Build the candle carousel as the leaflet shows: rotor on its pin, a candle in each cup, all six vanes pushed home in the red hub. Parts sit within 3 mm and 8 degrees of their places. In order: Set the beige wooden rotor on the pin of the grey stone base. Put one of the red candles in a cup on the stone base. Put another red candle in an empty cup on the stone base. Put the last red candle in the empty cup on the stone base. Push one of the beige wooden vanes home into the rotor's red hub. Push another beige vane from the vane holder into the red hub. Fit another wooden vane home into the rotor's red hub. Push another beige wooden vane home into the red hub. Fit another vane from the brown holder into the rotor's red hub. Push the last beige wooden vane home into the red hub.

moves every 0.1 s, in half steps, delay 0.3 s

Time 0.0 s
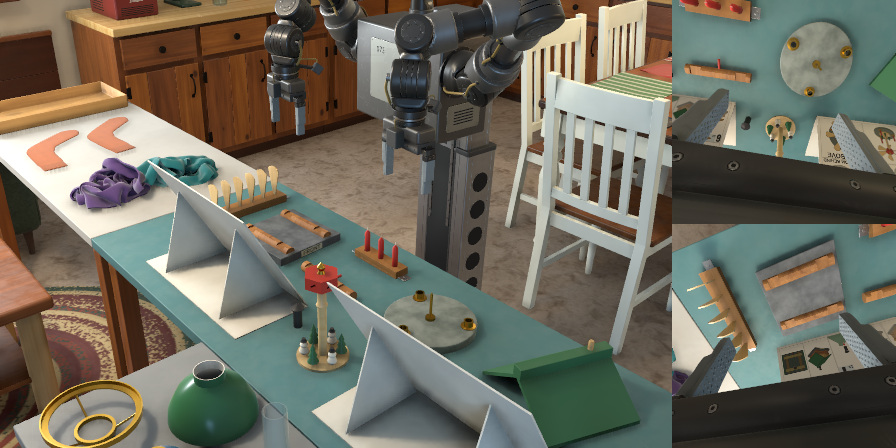C528 R475661681500600500557500418110e480557739 L542657585500600500557500418110e601572601

hold
R500494500 L500494500
R500480500e500482500 L500480500e500482500
R500464500e500464500 L500464500e500464500
R501454502e499452498 L501454502e499452498
R501460502e499458498 L501460502e499458498
R501474502e499472498 L501474502e499472498
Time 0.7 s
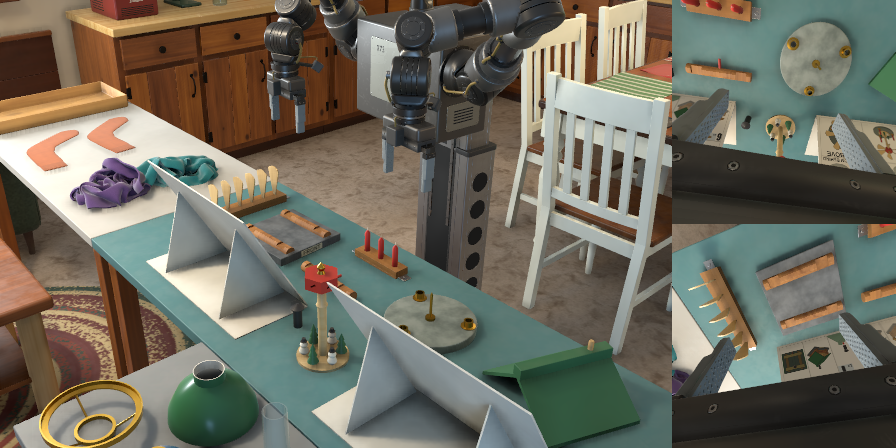C528 R475658681500600500557500418110e480556740 L542654585500600500557500418110e601571601

hold
hold
hold
L500498500
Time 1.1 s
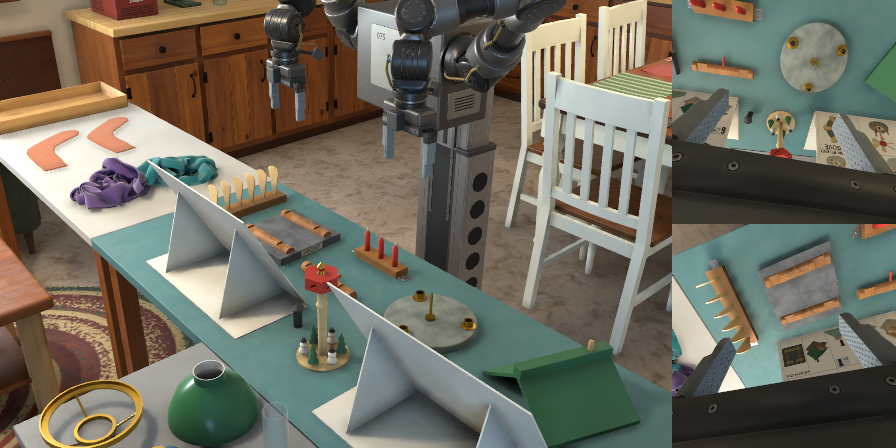C528 R476652682500600500557500418110e480548739 L542648585500600500557500418110e601564601

hold
hold
B500500496
B500500490
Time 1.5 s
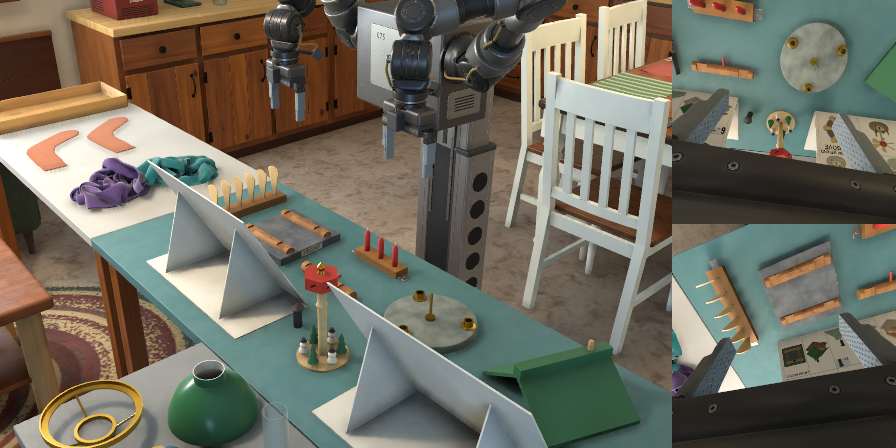C528 R475652681500600500557500418110e480548739 L542648585500600500557500418110e601563601

B499500482
R498500501 B499500474
R497500503 L497498503 B498500467
B498500461
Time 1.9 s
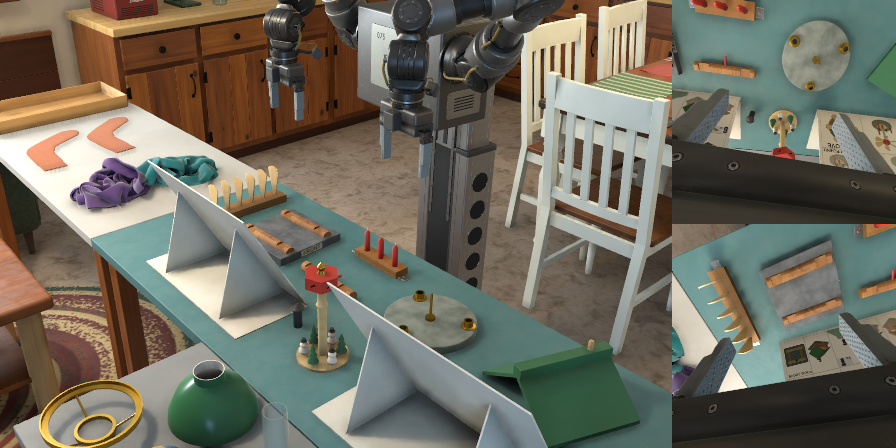C528 R475652683500600500555500417110e480548740 L539648585500600500555500417110e600563601

B498500455
L498500501 B498500449
B498500443
B497500437
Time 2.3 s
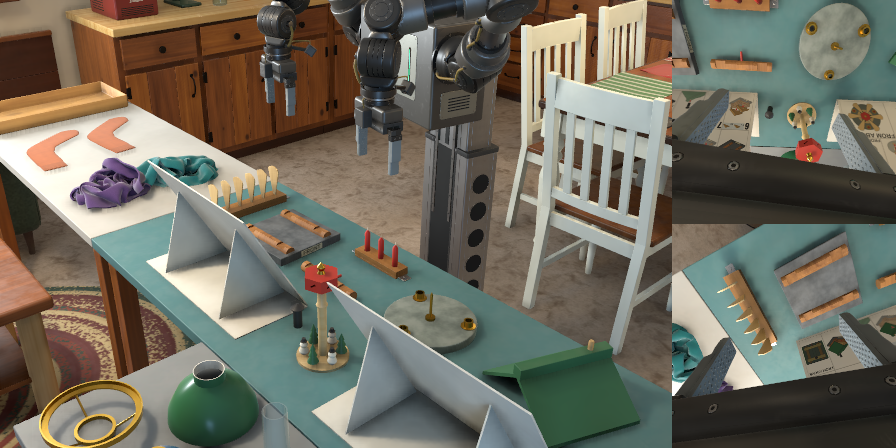C528 R470652694500600500547500412110e481548749 L525648590500600500547500412110e587563599

L499498503 B497500431
R500500504 B497500427
B497500425
B496500421
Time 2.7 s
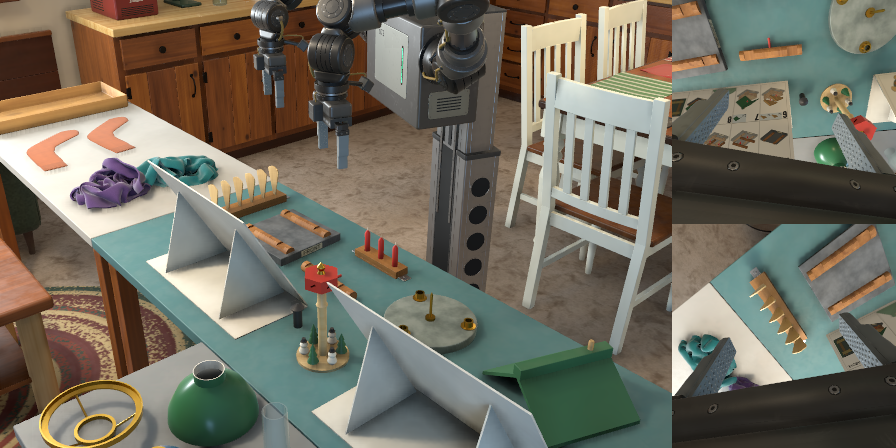C528 R464652712500600500531500405110e484548764 L500648601500600500531500405110e565563599

L500500500 B496500417
B496500414
B496500415
B496500413
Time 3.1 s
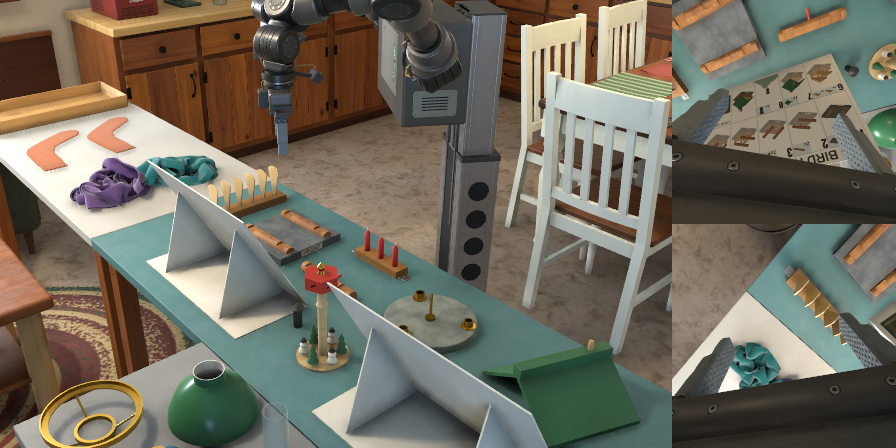C528 R462652738500600500509500400110e493548784 L472648622500600500509500400110e536563605

B496500412
B496500411
L501498502 B496500412
B496500414
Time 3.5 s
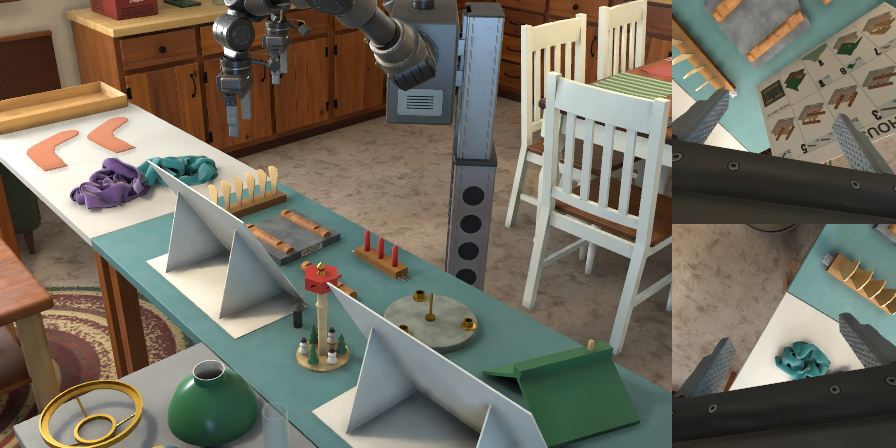C528 R466652767500600500484500401110e507548803 L447648651500600500484500401110e505563620

B497500416
L502500499 B497500417
B496500421
B496500425
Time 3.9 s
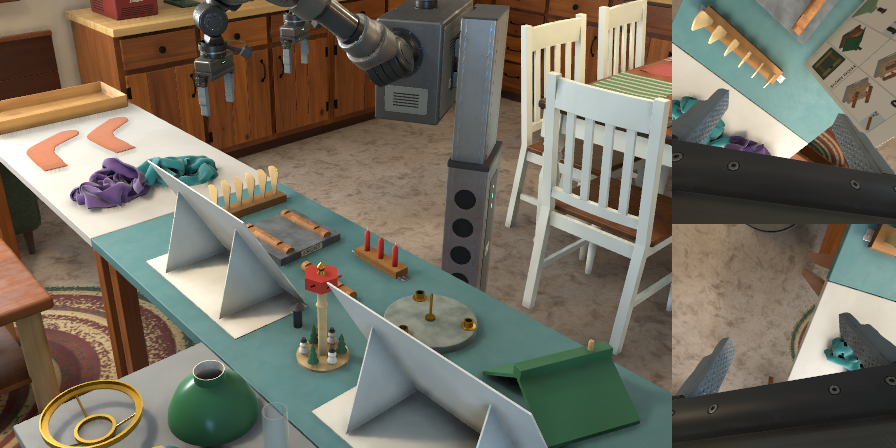C528 R478652794500600500460500408110e527548819 L431648687500600500460500408110e478563642

B497500428
B497500434
L499500498 B497500438
R499500498 B497500445
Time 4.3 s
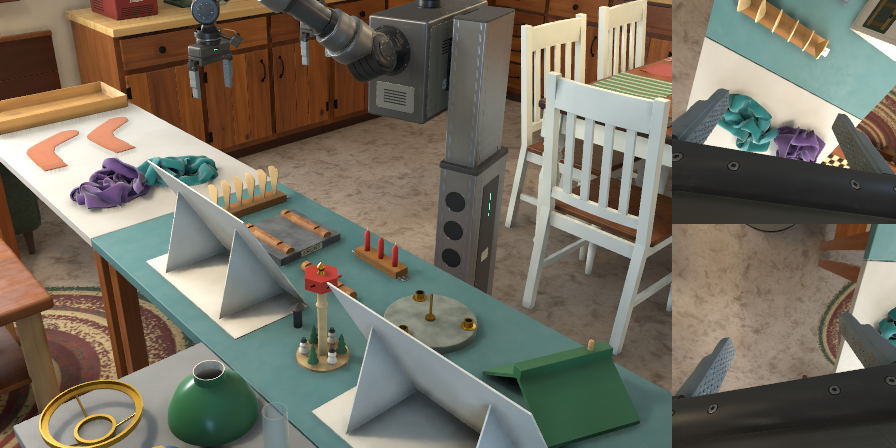C528 R494652814500600500440500420110e548548828 L424648721500600500440500420110e459563667

B498500450
L501500497 B498500457
B498500463
B498500470
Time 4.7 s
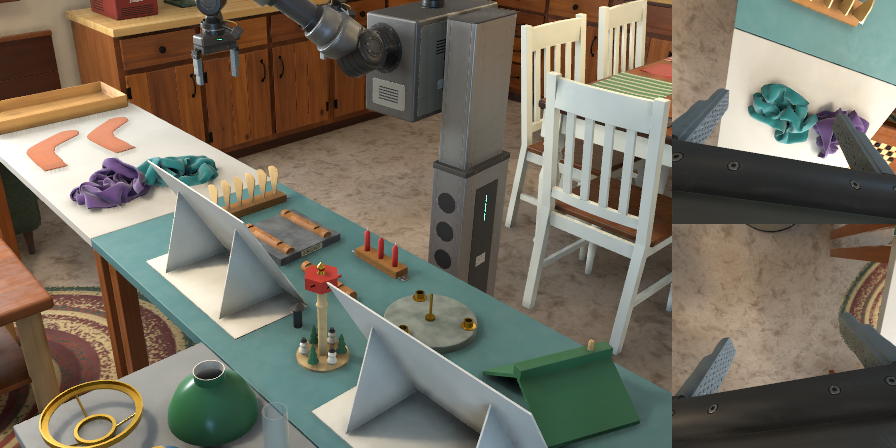C528 R509652828500600500427500431110e565548832 L423648747500600500427500431110e449563689

R499498498 B499500477
L499498498 B499500484
R497500499 L498500496 B500500492
B496500497
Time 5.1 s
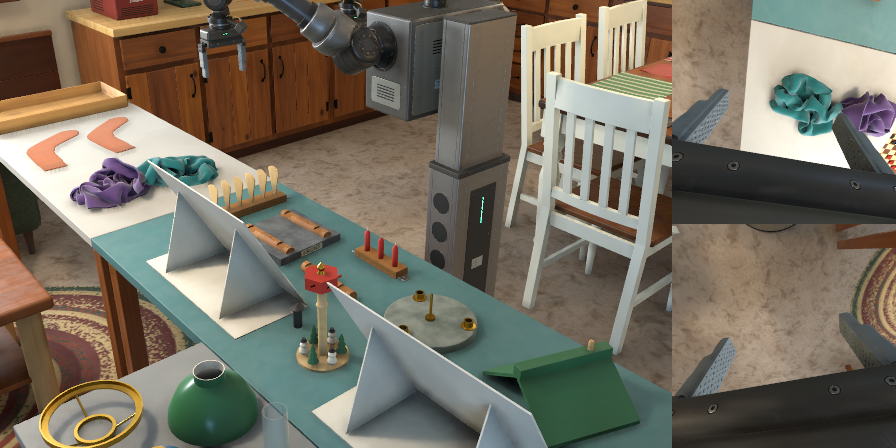C528 R519652834500600500421500439110e576548832 L425648763500600500421500439110e445563703

B484500500
B467500501
R507494491 L507494491 B454500499
B450500499
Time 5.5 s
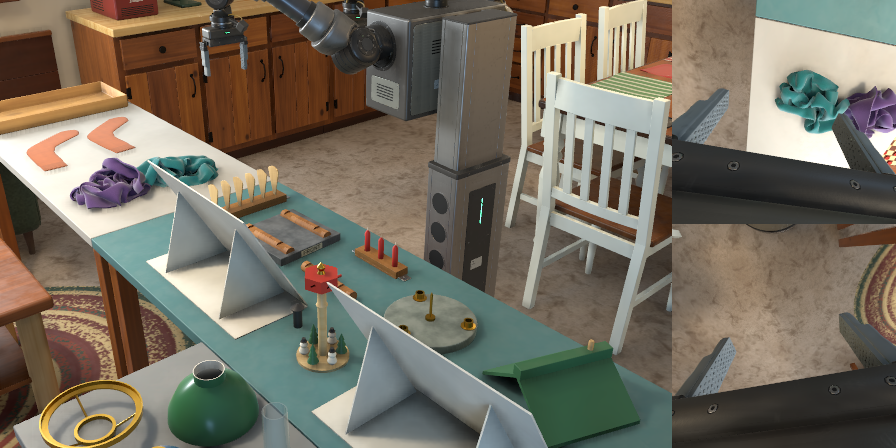C528 R521652835500600500419500441110e579548832 L426648765500600500419500441110e444563707

B451500499
B461500499
B477500499
B493500501
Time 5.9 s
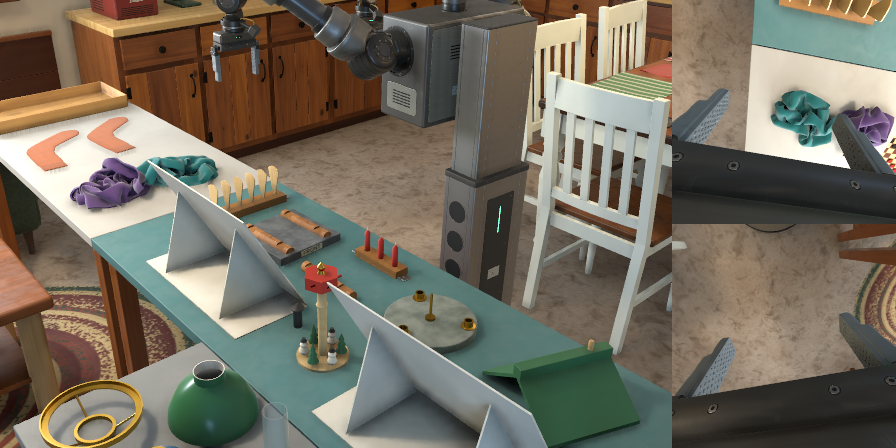C528 R532651818500600500419500441110e588548819 L438647749500600500419500441110e454563693

B500500506
B501500514
B499500521
B499500528
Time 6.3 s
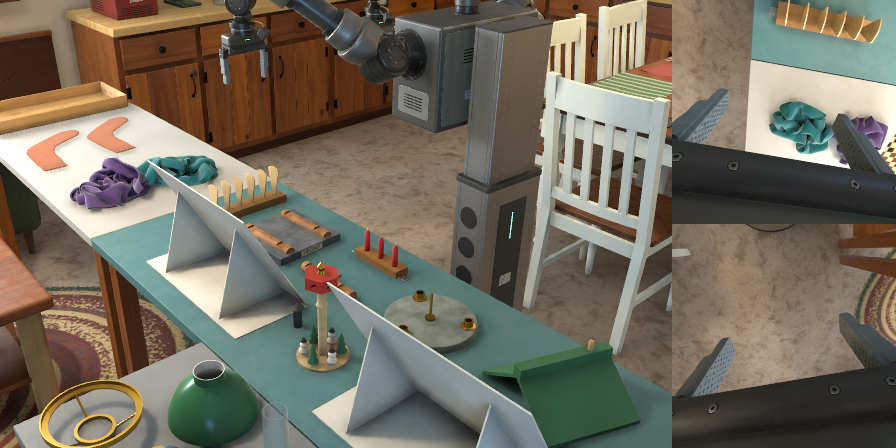C528 R537652812500600500419500441110e595548810 L443647743500600500419500441110e460563684

L501498493 B498500534
R497500499 L499500498 B498500540
B498500546
B498500551
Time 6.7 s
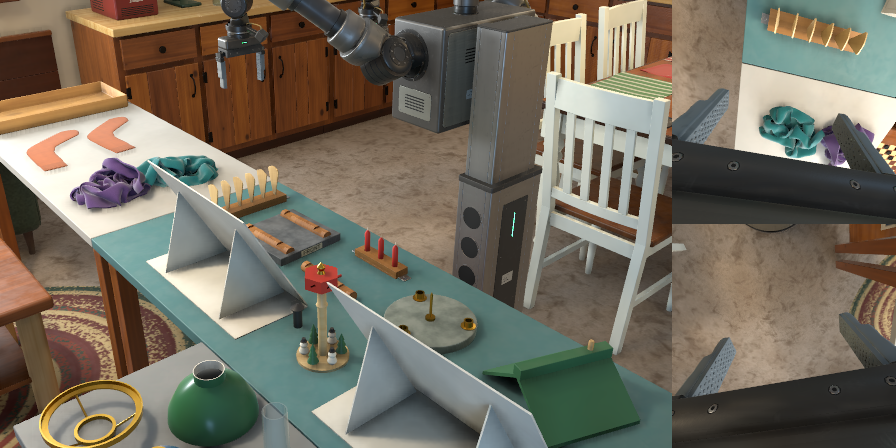C528 R531652808500600500423500436110e590548809 L441647733500600500423500436110e462563677

L501500497 B498500557
B498500562
B497500567
B497500571
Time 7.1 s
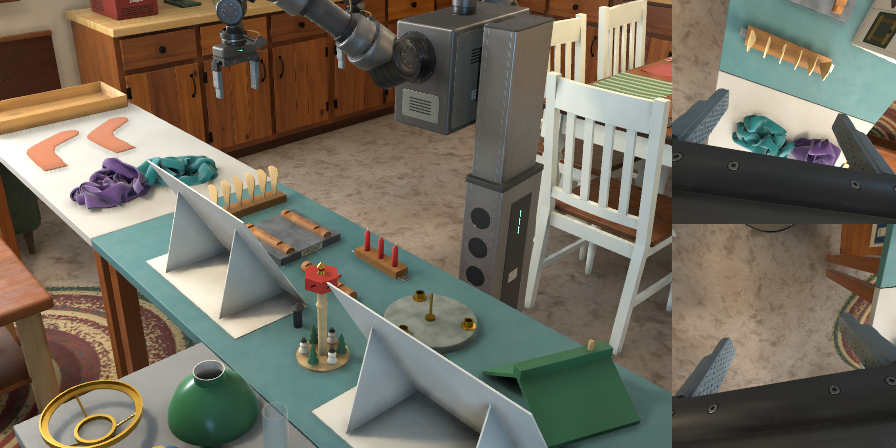C528 R519652798500600500433500426110e579548807 L441648711500600500433500426110e469563659

R500500500 L502498499 B497500574
L502498499 B497500579
B496500581
B496500583
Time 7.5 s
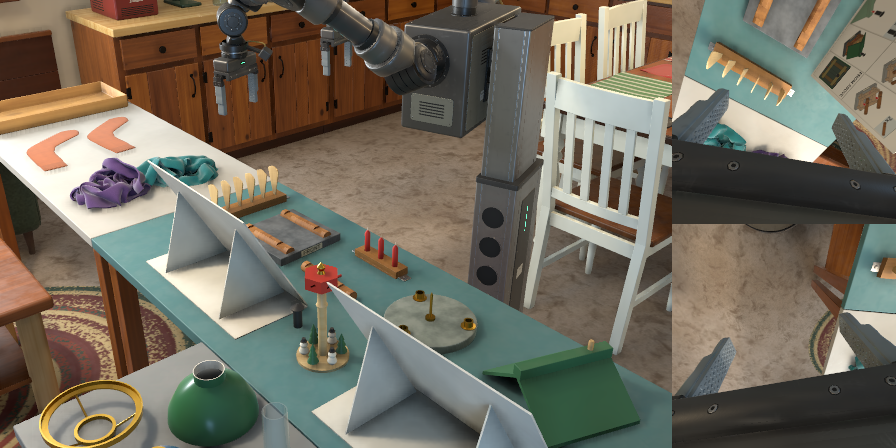C528 R506652779500600500449500414110e563548801 L446648678500600500449500414110e483563635

B496500586
B496500587
B496500589
R502500499 L502500499 B497500588
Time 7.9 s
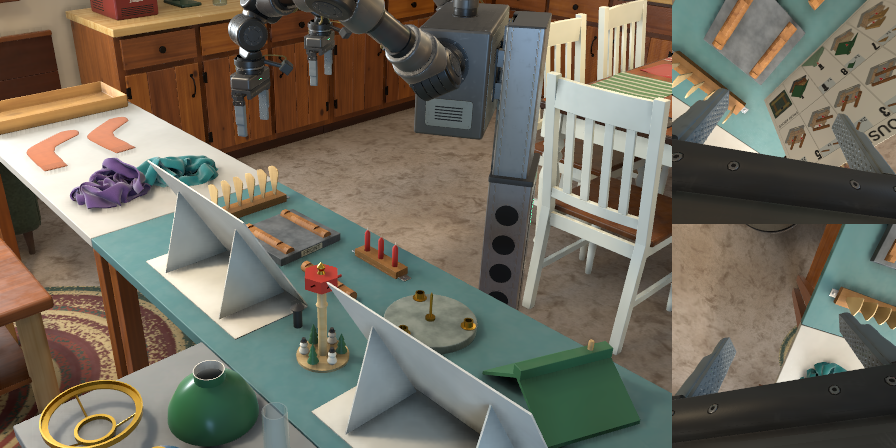C528 R495652754500600500470500405110e545548789 L460648642500600500470500405110e506563609

B497500589
B496500589
B496500587
R503498501 L503498501 B496500585
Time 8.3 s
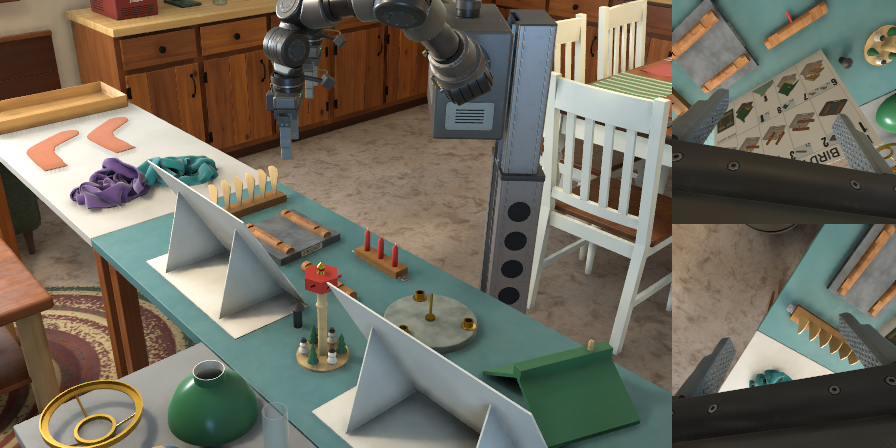C528 R489652726500600500495500400110e530548772 L485648608500600500496500400110e537563588

B496500583
B496500579
B497500577
B497500573
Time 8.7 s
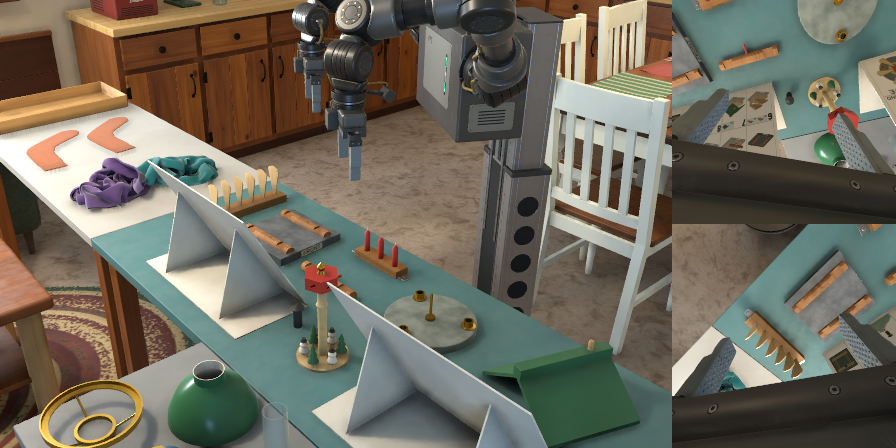C528 R492652697500600500521500402110e519548751 L517648582500600500521500402110e573564575

B497500568
L499498503 B497500564
L499498503 B497500559
R499500503 B497500554
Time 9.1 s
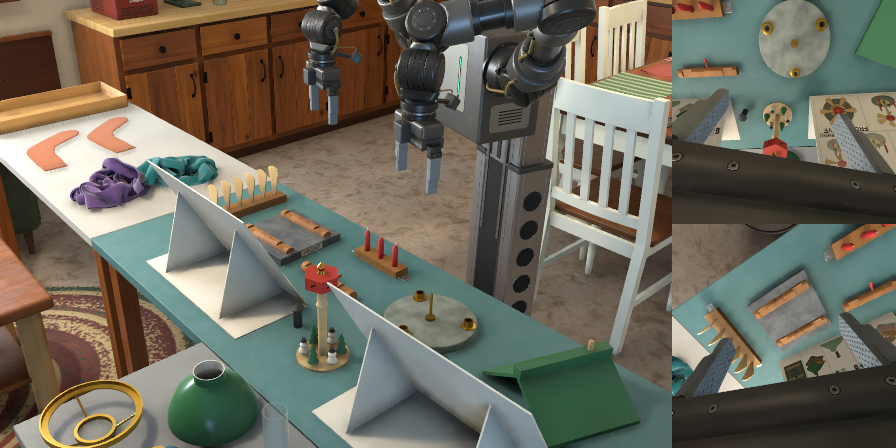C528 R499652673500600500541500409110e514548732 L548648567500600500541500409110e606563572

B498500547
B498500542
L496500502 B498500536
B499500529
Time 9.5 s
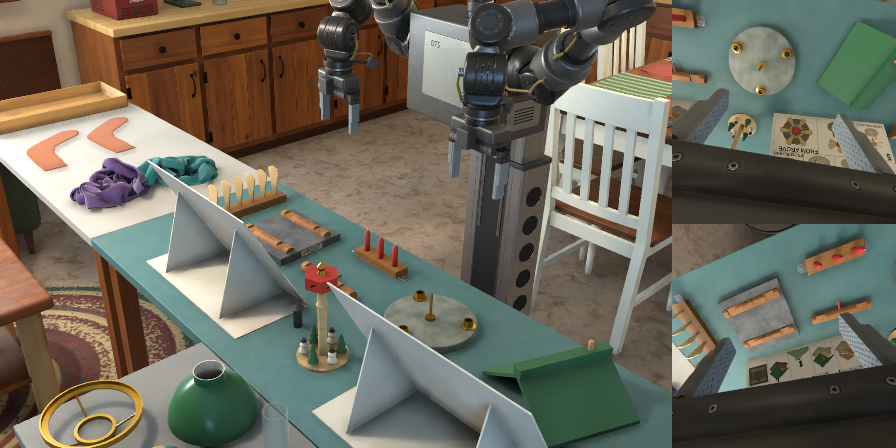C528 R509652657500600500556500417110e513548716 L575648560500600500556500417110e632563575

R499498503 B499500522
B499500516
R497500503 L496500502 B499500509
hold
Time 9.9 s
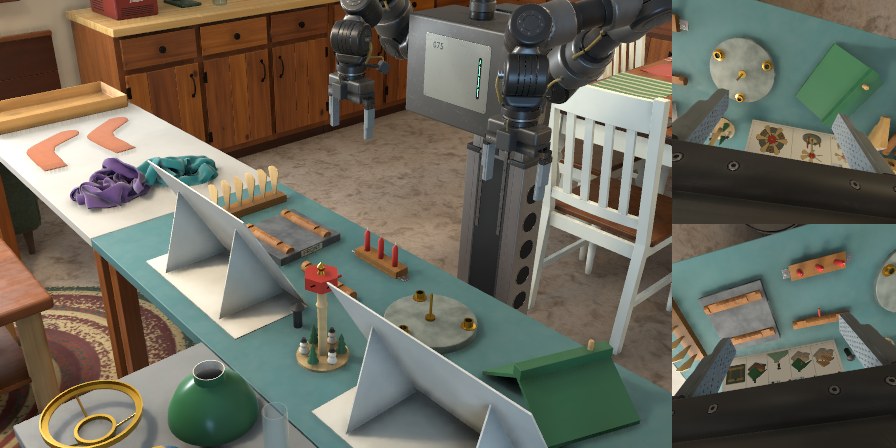C528 R516652648500600500564500423110e514548706 L591648558500600500564500423110e647563579

hold
hold
hold
hold
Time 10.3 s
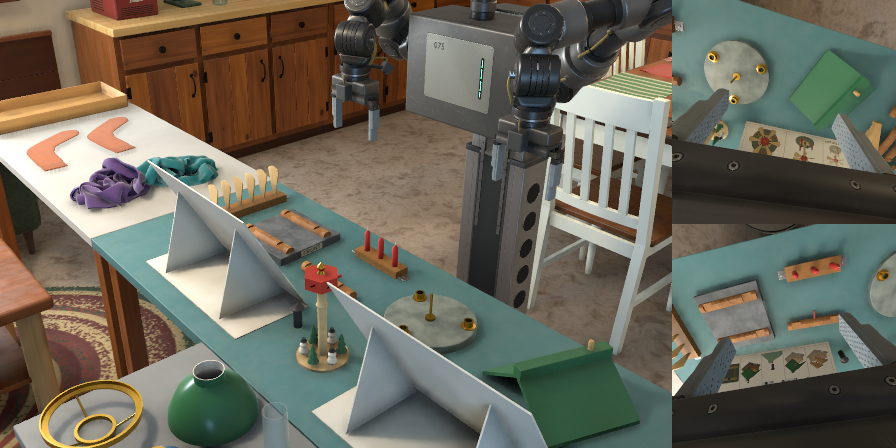C528 R517652646500600500566500425110e515548704 L594648558500600500566500425110e651563580

R493504514500506500460
R483508528500514500460
R469514551500524500460e450506536
R458520567500532500500e431512548
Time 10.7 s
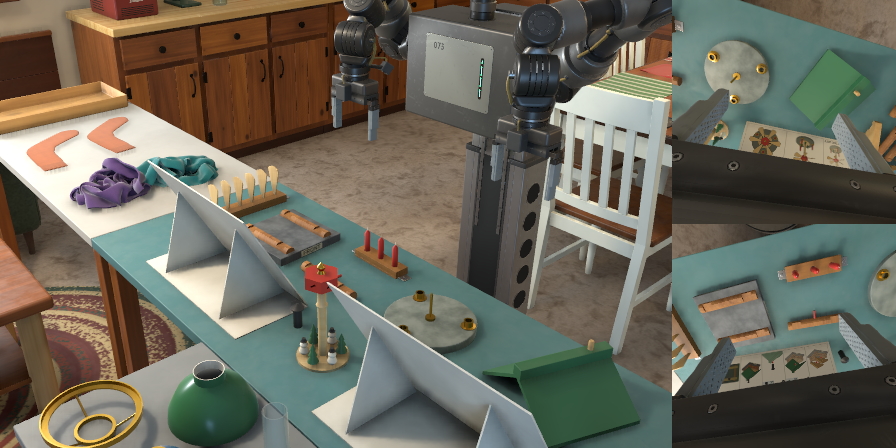C528 R517652646500600500565500424110e515548704 L594648558500600500566500425110e651563580

R449524581500538500460e410522560
R444524585500542500460e403532570
R444522585500542500460e404540576
R442524586500544500460e411544579
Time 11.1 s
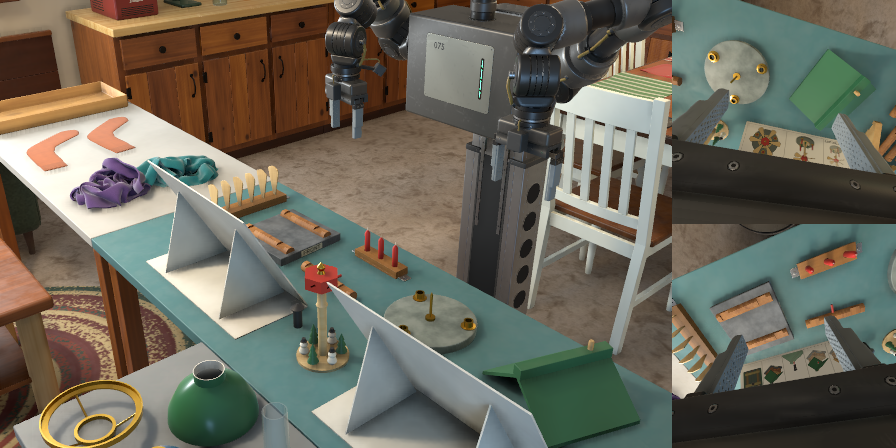C528 R511655656500600500551500414075e507549710 L594648558500600500566500424110e651563580

R443524584500542500465e418548579
R442524584502542499500e429546581
R443526582503542501500e436552580
R442528584503544501500e445552583
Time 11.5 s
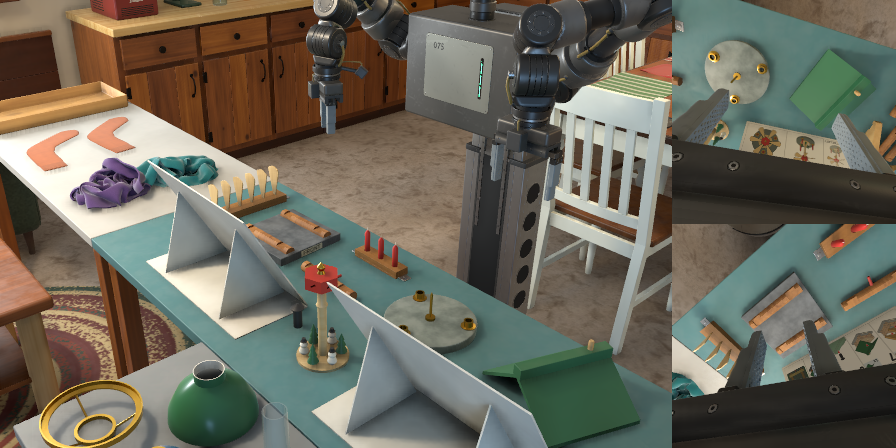C528 R500660673500600499525499403033e488556725 L594648558500600500566500424110e651563580

R442528580501544502500e447560587
R442530580500542500500
R443534577500542500500
R443538577500544500500e469560584
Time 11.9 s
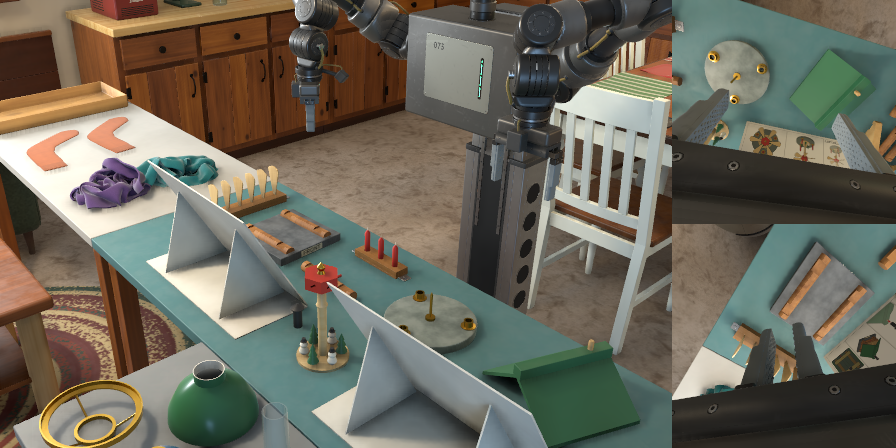C528 R488665689500600500496500400020e475566741 L594648558500600500566500424110e651563580

R446540574501544502500e474564580
R447546571501542502500e481560575
R448552569501542502500e489552567
R449556566500542500500e493550561
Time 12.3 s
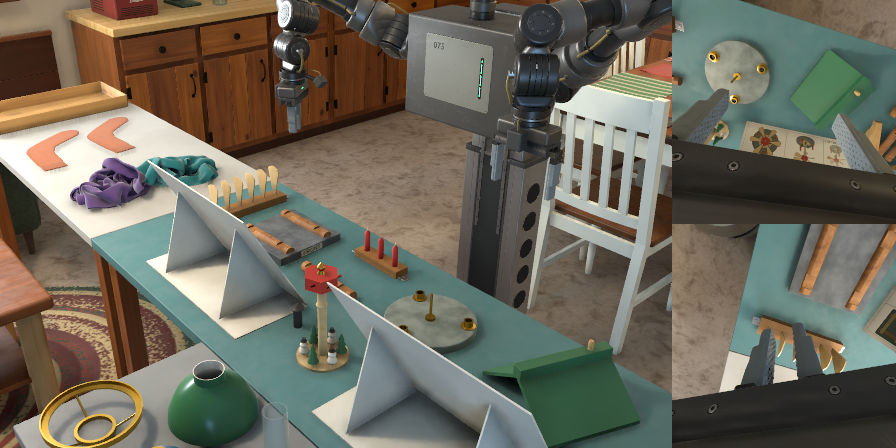C528 R477671704500600500468500405020e468577758 L594648558500600500566500424110e651563580

R453564560500544500500
R458572552500542500500
R466578540501538502500e489566531
R475580530501532502500e489566520
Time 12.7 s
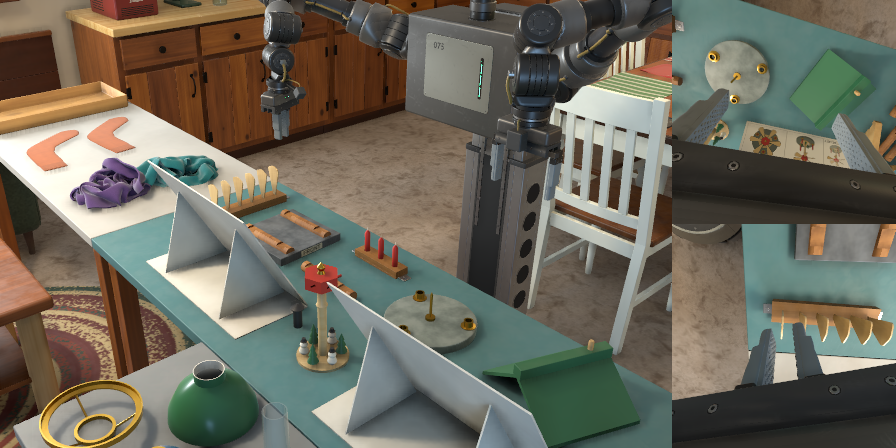C528 R467682717500600500442500418020e465588772 L594648558500600500566500424110e651563580

R485568517500522500500e490554508
R494548507500510500500e493540503
R500526500
hold
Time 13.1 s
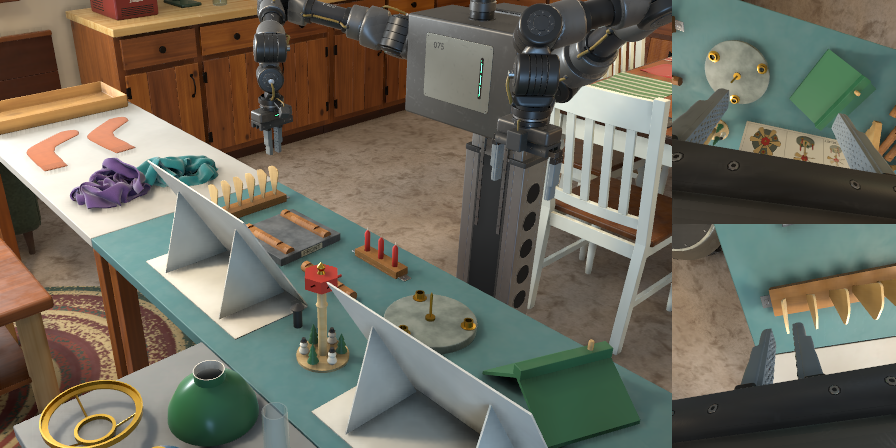C528 R461697724500600500424500435020e463600779 L594648558500600500566500424110e651563580

hold
R500498500
hold
hold
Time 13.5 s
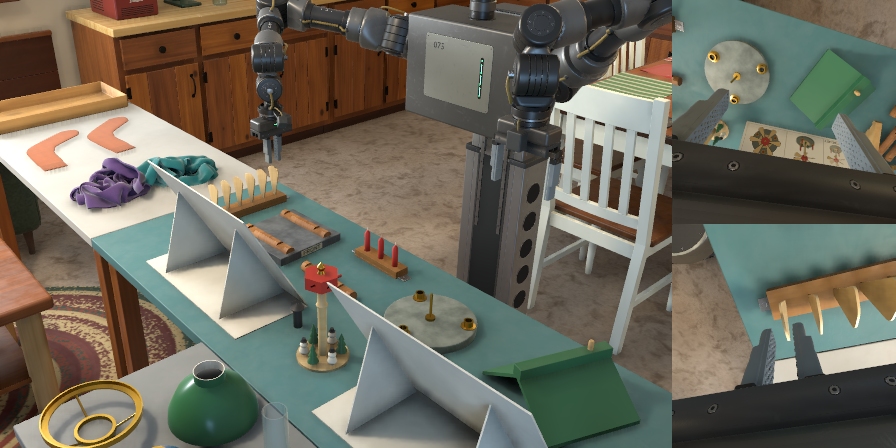C528 R461702725500600500423500437020e462606779 L594648558500600500566500424110e651563580

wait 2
L503500497499504503500
L505502491500508504500
L509504485498512505500
L513504479497516508500e523504504
L514506477496520510500e532506504
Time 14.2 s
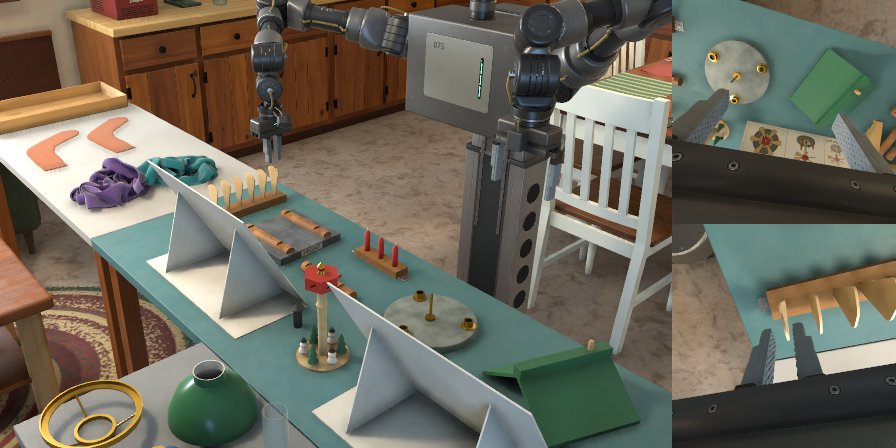C528 R461702725500600500423500437020e462605779 L594648557499600500564500423110e651563580

L517506474495524513500e538510504
L520510470493528514500e544514502
L522512465492532516500e549518504
L524516462490534517500e553522502
